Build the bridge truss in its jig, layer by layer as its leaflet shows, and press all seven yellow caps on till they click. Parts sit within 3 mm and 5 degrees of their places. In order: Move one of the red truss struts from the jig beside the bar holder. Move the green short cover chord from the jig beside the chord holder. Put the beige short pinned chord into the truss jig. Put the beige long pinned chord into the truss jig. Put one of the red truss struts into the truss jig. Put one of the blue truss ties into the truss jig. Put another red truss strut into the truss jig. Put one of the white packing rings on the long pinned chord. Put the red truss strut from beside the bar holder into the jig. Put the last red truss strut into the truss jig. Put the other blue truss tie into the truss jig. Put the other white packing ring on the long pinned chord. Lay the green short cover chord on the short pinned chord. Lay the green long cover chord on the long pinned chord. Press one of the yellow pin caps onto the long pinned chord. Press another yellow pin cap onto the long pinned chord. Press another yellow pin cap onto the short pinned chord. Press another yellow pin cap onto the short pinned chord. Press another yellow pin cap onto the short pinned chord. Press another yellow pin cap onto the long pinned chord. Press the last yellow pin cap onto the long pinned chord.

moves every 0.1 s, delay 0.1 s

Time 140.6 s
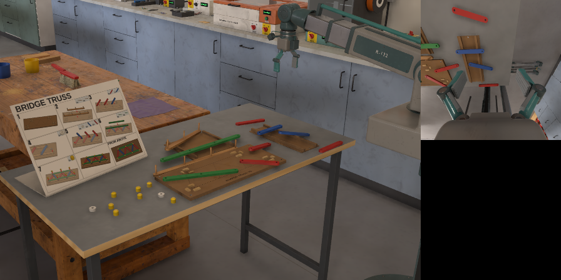C522 R576636767500600500576500565096e593583750

hold
B500495500
B500483500
B500471500
B500468500
B500477500
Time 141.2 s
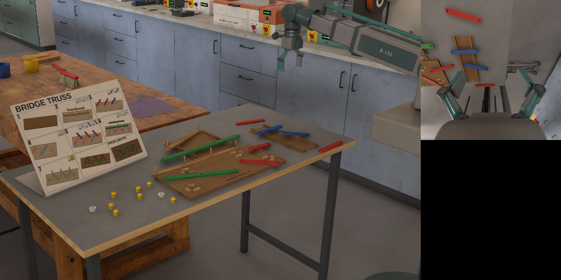C522 R583636773500600500576500565096e598583754

hold
hold
hold
hold
hold
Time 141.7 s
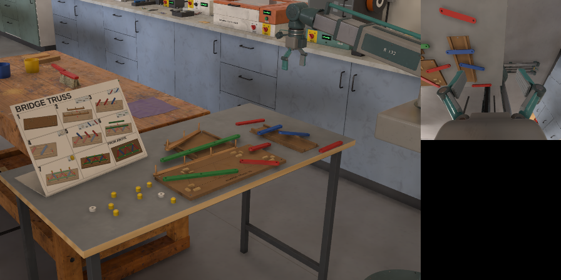C522 R586636775500600500576500565096e603583758

hold
R498502494500499500460
R495506487500497500460
R488514470500494500460
R481521453500491500460
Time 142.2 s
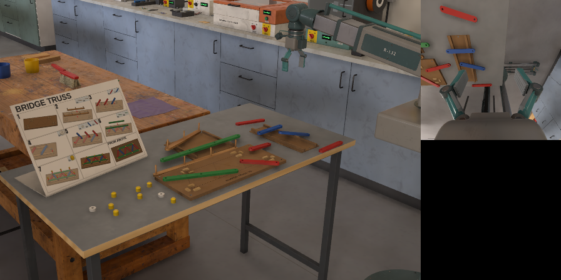C522 R585637773500600500575500567086e602584756

R476527439500488500460
R473530430500486500468
R472532427500485500500
R471533425500485500500
R471533425499485501500
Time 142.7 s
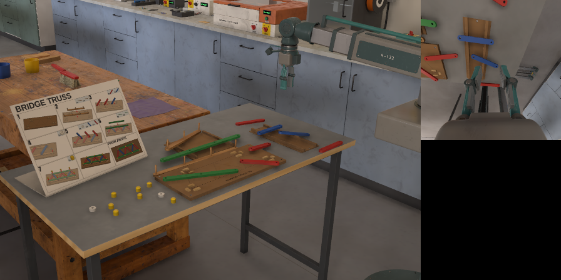C522 R575648748501600500562499578035e596592736

R471533425499485501500
R471533425499485501500
R471533424500485500500
R471533424500485500500
R471534424499485500500
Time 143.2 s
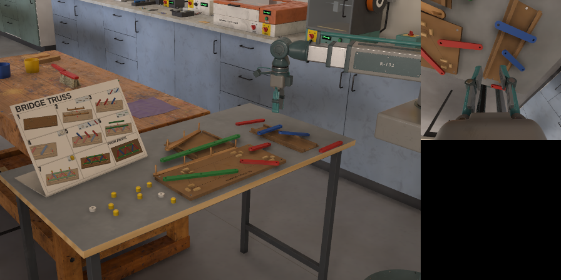C522 R563661718500600501544499590035e587604711

R471533425499485500500
R470534425499485500500
R470533425499485501500
R471533426499486501500
R474530432499487501500
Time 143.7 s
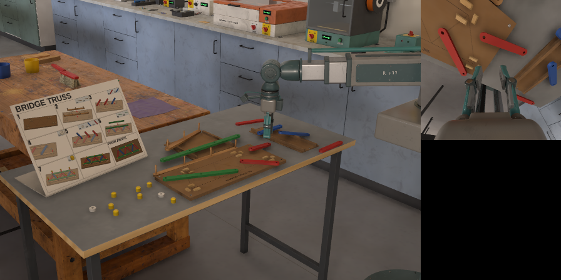C522 R551675688501600501525499597035e577615686

R478525442499489500500
R484518458499492500500
R489512473499494500500
R494508486
R497506493
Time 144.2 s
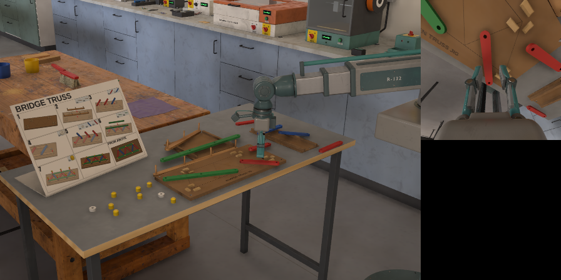C522 R544683669500600500513500599035e569623669

hold
hold
R500500500
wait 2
R500504500
R500508501500501500500
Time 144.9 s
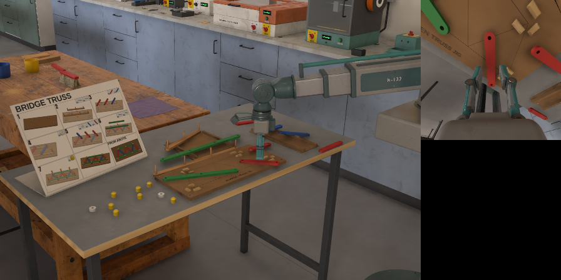C522 R544684668500600500511500599035e568624668

R500512501
R500514501
R500512500
R500509500500500500465
R500506500
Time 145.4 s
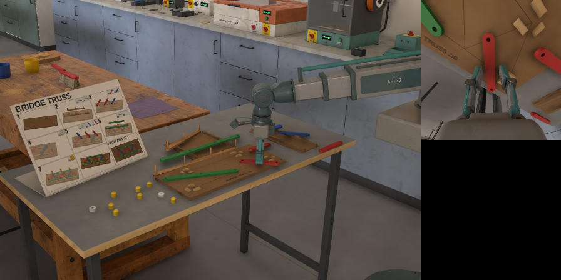C522 R544689668500600500512500599035e568627668

hold
hold
hold
hold
hold
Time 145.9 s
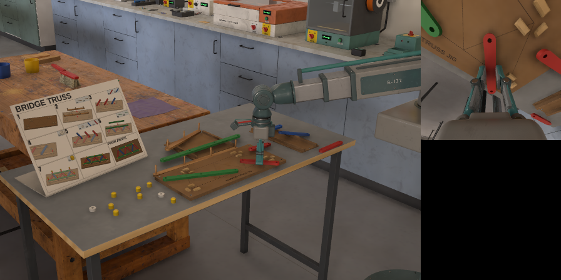C522 R544690668500600500512500599019e568629668

hold
R499494500
R500488500
R505484504500502500500
R512485510500506500500
R526489522500513500500
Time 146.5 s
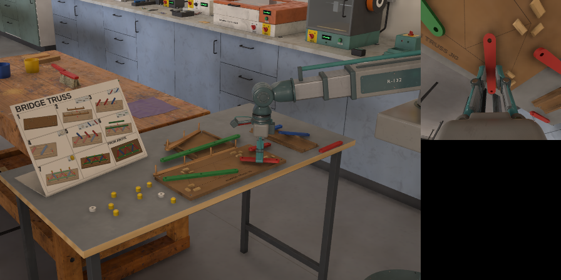C522 R544687668500600500512500599019e568626668

R541493535500520500500
R554498546500526500500
R560501551501529500500
R557507548501528500500
R550512542501524500500
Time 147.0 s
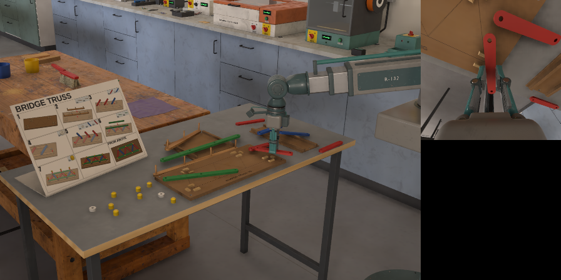C522 R557684680500600499534501594019e584624679

R536515530501518499500
R524516520501511499500
R512515511500506499500
R506513505500503500500
R502510502
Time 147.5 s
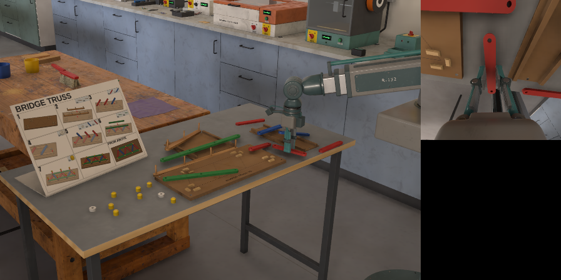C522 R574690694500600500559500581019e597628688

R501508500
hold
hold
hold
hold
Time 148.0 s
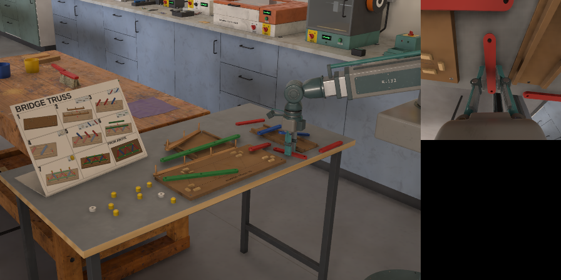C522 R574693694500600500560500580019e598630689

R500500500500500500515
hold
hold
hold
hold
hold
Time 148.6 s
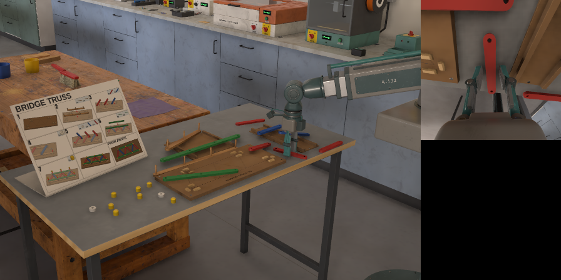C522 R574693694500600500560500580034e598630689

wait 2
R500494500
R499487499
R494477497500498500500
R487471492500496500506
R471473482500490500500
R455479471500485500500
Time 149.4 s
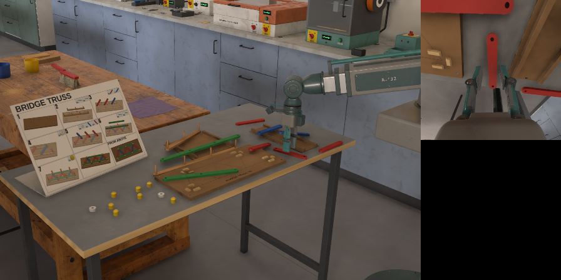C522 R573687693500600500559500581034e597625688

R441487462500481500500
R433494456500478500500
R429497454500477500500
R428499453500476500500
R428500453499476500500
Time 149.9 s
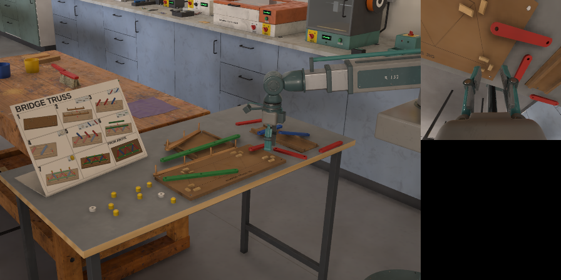C522 R551681679500600501537499593040e575621677

R428500452499476500500
R428500452499477500500
R428500452500477501500
R428500453500476501500
R429500454500477501500
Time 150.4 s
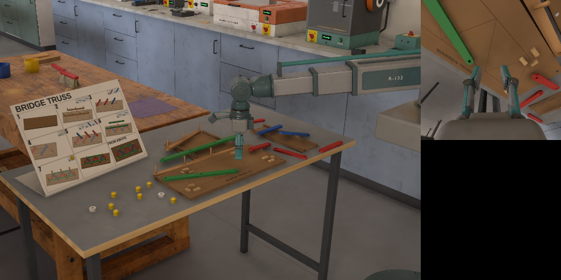C522 R525681662501600500508500600040e546622661

R435500458499479500500
R445501464499482500500
R460504473499487500500
R474506483500491501500
R486507491
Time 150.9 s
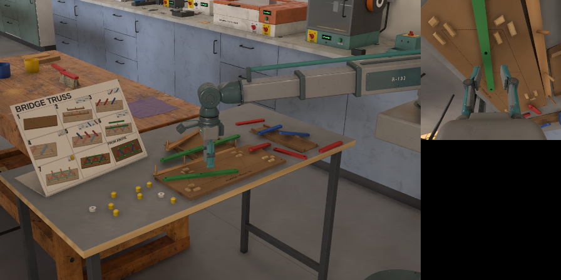C522 R498682645501600500477500597040e522622647

R494506496
hold
hold
hold
hold
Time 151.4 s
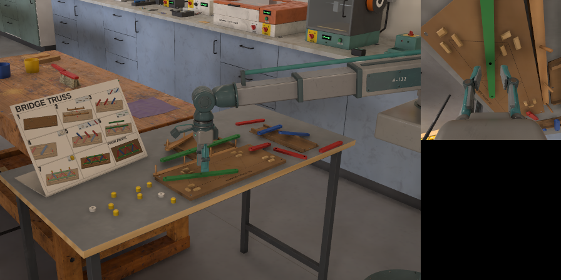C522 R494684642500600500473500596040e519624645

R500504500
R500508500
R500513500
R500516500
R500514500
R500510500500500500460
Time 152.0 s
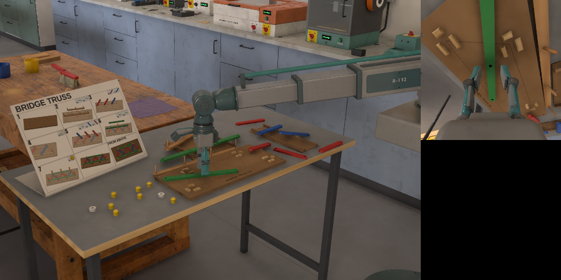C522 R494687642500600500473500596040e519627645

R500506500
hold
hold
hold
hold
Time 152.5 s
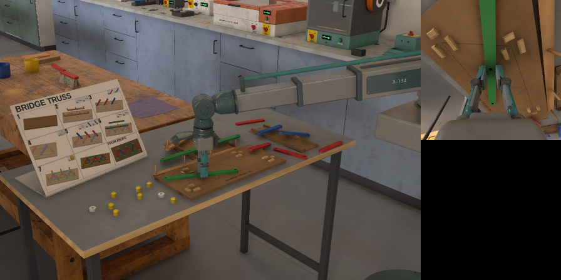C522 R494690642500600500473500596019e519630645

hold
R500495500
R500487501
R498475505500499500500
R496467513500497500500
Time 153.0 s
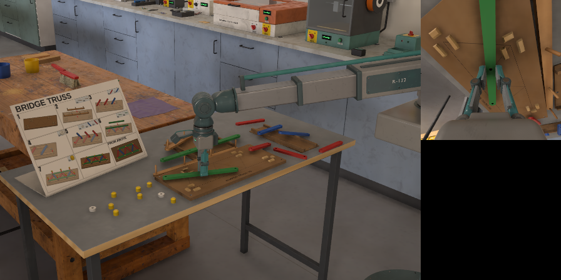C522 R494688642500600500473500596018e519628645

R490464530500495500500
R485467547500493500500
R480475562500491500500
R478484571500489500500
R477492575500488500500
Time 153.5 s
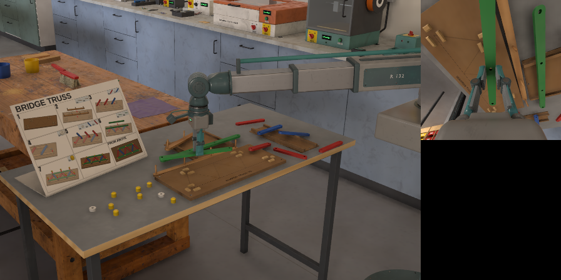C522 R489675658500600500465500594018e515617656

R476497576500488500500
R476499576500488500500
R476499577501488500500
R476500577501488500500
R476500577501488500500
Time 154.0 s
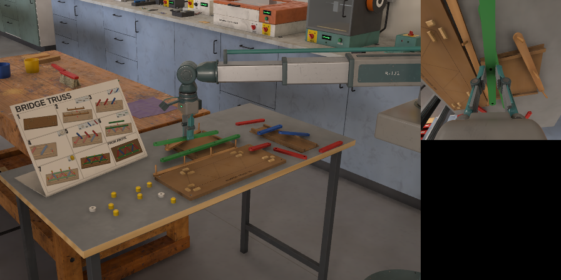C522 R481674685500600500451501587018e505616683

R476501576500488500500
R476502577500489500500
R477507577500489500500
R477513576501489500500
R479519568501489500500
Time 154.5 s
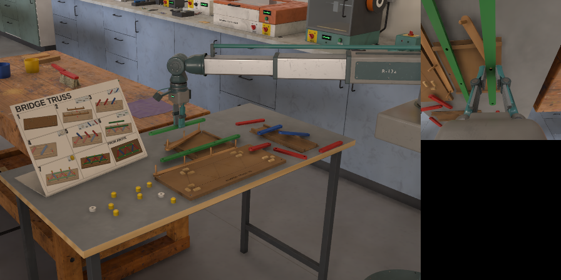C522 R470675719500600499437501577018e495617710

R482522558501491501500
R487522542500493501500
R492520528
R496519515
R498519506
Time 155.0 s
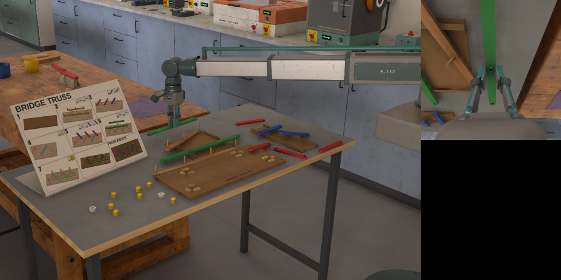C522 R464684738500600500429500570018e488624730

R499518502
R500517501
R500515500
R500513500
R500510500
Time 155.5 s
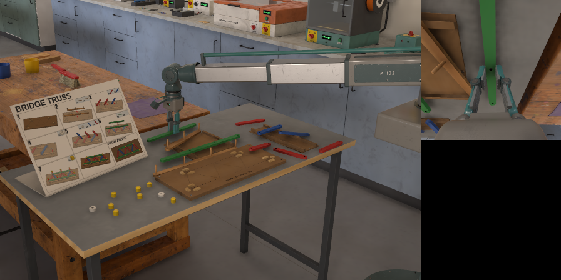C522 R464691739500600500429500570018e487630731

R500507500
R500504500
hold
hold
hold
R500500500500500500515
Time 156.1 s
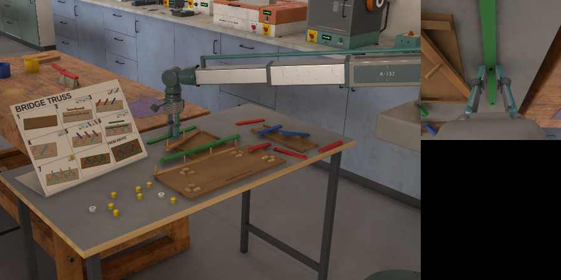C522 R464693739500600500429500570018e487633731

hold
hold
hold
hold
hold
R500494500
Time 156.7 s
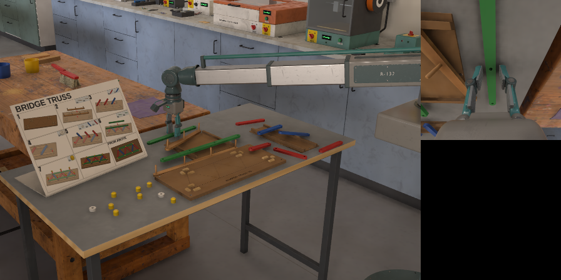C522 R464693739500600500429500570034e487633731

R500487500
R500475500
R501467499500499500506
R505463492500496500500
R511465481500492501500
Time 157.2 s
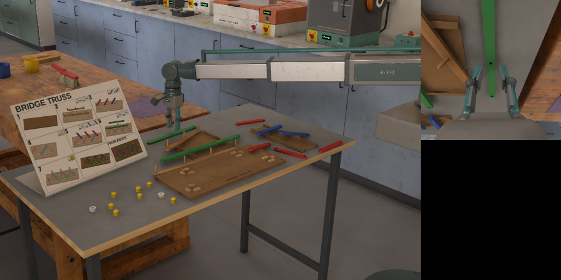C522 R464685739500600500428500570034e487627731

R522474461499484503500
R531484446498477505500
R530496449497478504500
R522503463498484503500
R512506479499491502500
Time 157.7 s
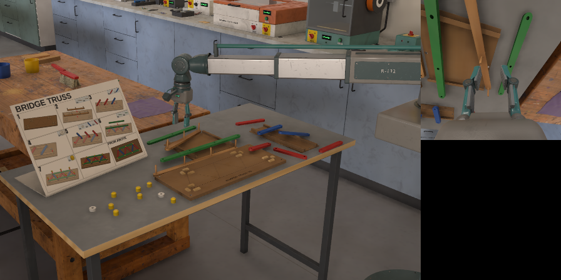C522 R473677723496600497414498551040e498619719

R505506490
R502504496
hold
hold
hold
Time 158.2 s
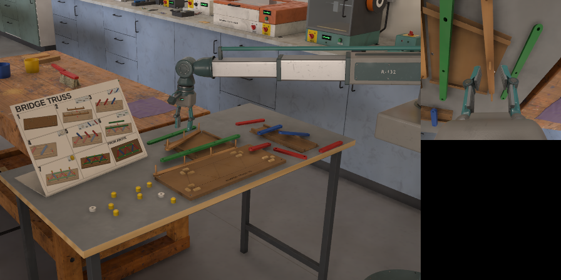C522 R475679719494600497411497546040e502620715

hold
R500504500
R500509500
R500515500
R500520500
R500524500
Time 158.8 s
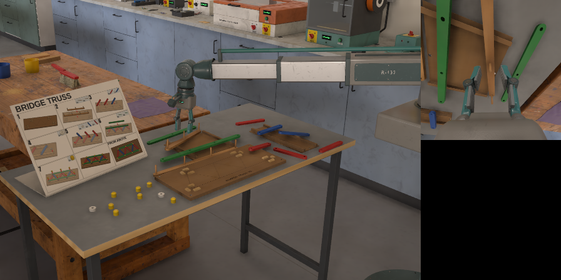C522 R475682719495600497412497546040e502622715

R500524500
R500520500
R500513500500500500460
R500507500
hold
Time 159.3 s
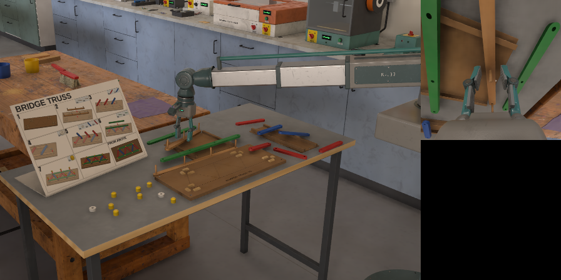C522 R475690719495600497412497546039e502630715

hold
hold
hold
hold
R500494500
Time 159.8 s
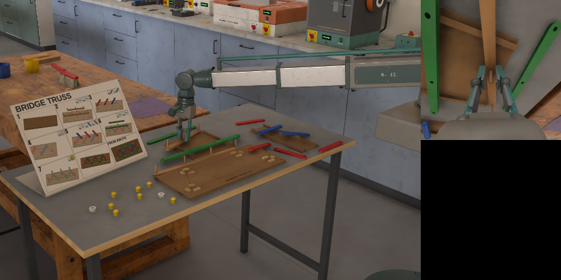C522 R475690719494600497412497546018e502630715

R500487500
R502477496
R506470489500502500500
R514471474500505499500
R523478459501509498500
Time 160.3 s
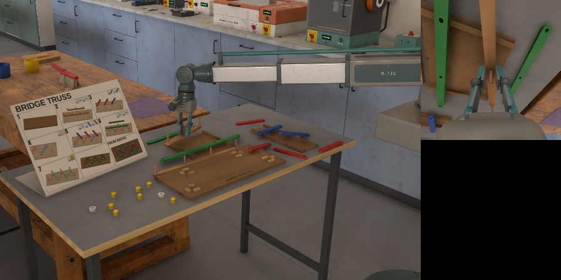C522 R476683717494600497412497547018e503625714

R529486446501511498500
R533492439501513498500
R535497436501514498500
R536499435501514498500
R536501435500514498500
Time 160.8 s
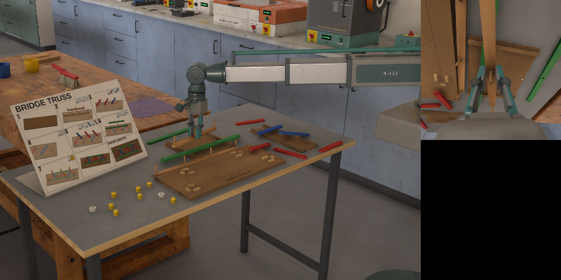C522 R488678695497600499421498561018e513620695

R535503436500513497500
R532509442500512498500
R527514450500510498500
R519517463500508499500
R513517476500505499500
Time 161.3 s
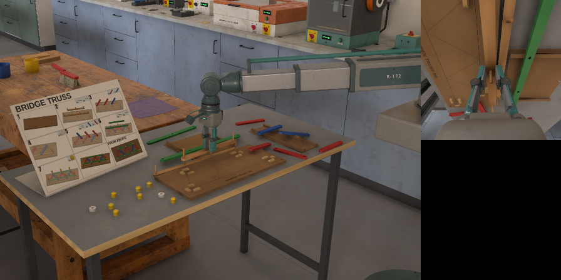C522 R501681672499600500432499573018e525621673

R507513488
R503509494
R501505498
R500503499
R500502500
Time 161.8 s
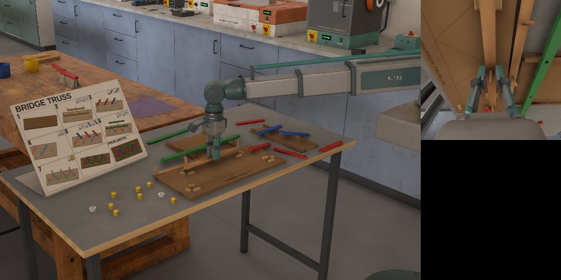C522 R503686668500600500435500576018e528626667

hold
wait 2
R500502500
R499505499500501500500
R499507499
R499508499
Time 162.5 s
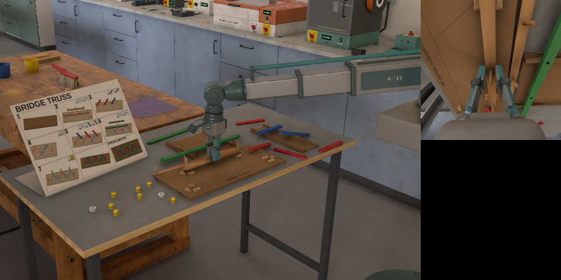C522 R503687668500600500435500576018e528627667

R500507500
R500507500
R500505500
R500504500
hold
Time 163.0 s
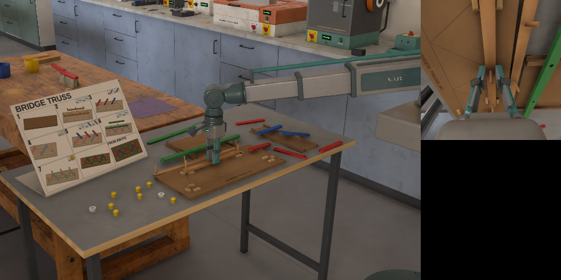C522 R503689667499600500435500576018e528629667

hold
R500501500
hold
hold
R500501500499500500515
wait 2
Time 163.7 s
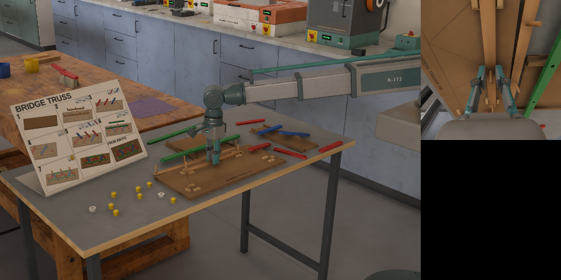C522 R503690667500600501435500576018e527629667

hold
hold
hold
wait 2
R500494500
R500486500
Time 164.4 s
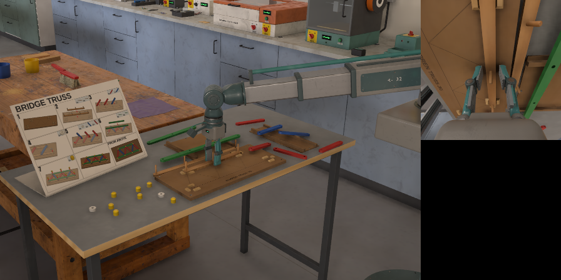C522 R503690667500600500435500576034e527630667

R500476500
R500469500500500500492
R500468500
R500472503
R498482520
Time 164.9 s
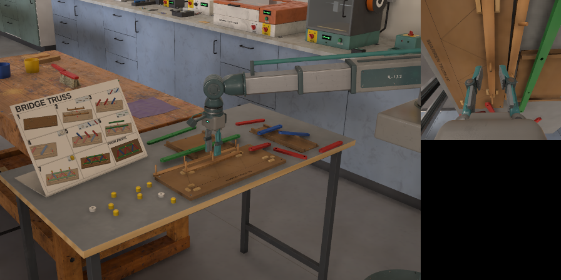C522 R503680667500600500435500576034e527622667

R496491539500501500500
R495500549500502500500
R495507548
R497511533
R498512518
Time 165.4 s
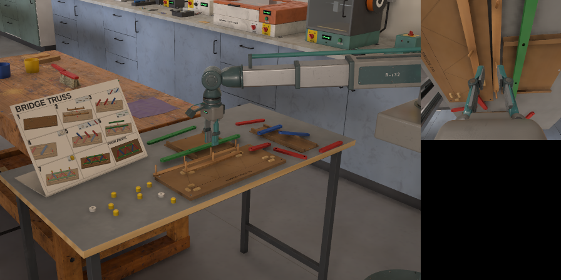C522 R501678682500600500436500577026e526619679

R499510507
R500507502
R500505501
hold
hold
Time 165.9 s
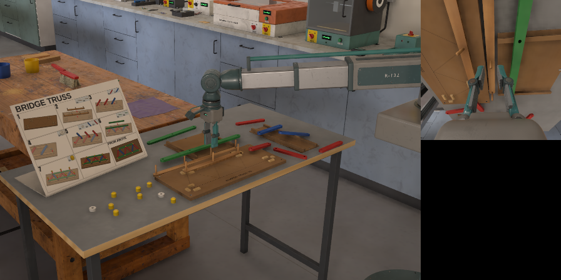C522 R501681685500600500437500577026e526622683

hold
hold
R500504500
R500508500
R500512499
R500513499
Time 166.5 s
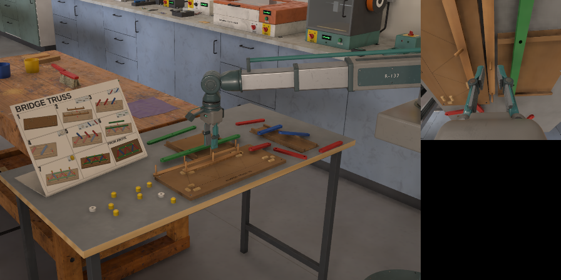C522 R501683685500600500437500577026e526623683

R500514499
R500514500
R500512500
R500509500500500500474
hold
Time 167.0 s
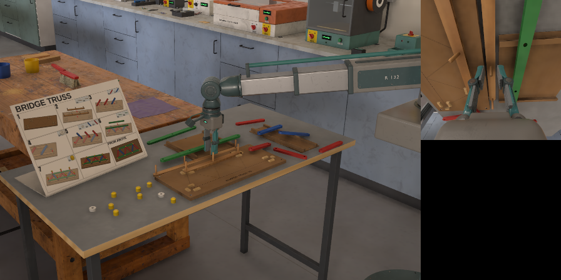C522 R501688685500600500437500577026e525628682

R500503500
hold
hold
hold
hold
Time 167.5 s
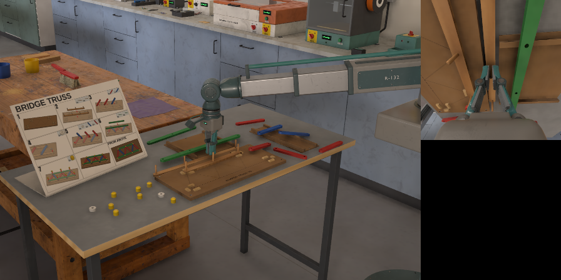C522 R501689685500600500437500577005e525629682

hold
hold
R500494500
R500486500
R500475500
R501466500
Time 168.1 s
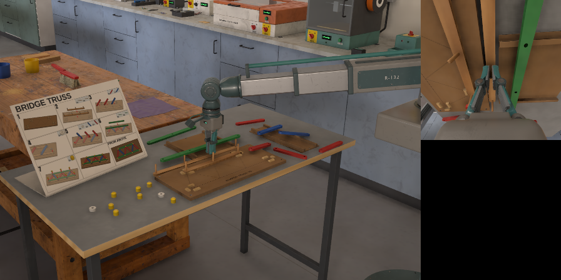C522 R501688685500600500437500577004e525628682

R505462496
R511462490
R525472476
R540483463500499500500
R553497452
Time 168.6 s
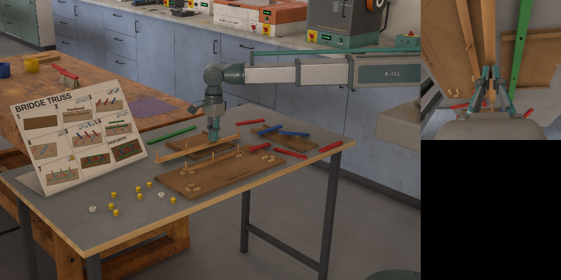C522 R504674682500600500437500577004e529616680

R559507447
R556515450500499500500
R548520456
R535520468
R523518479499499500500
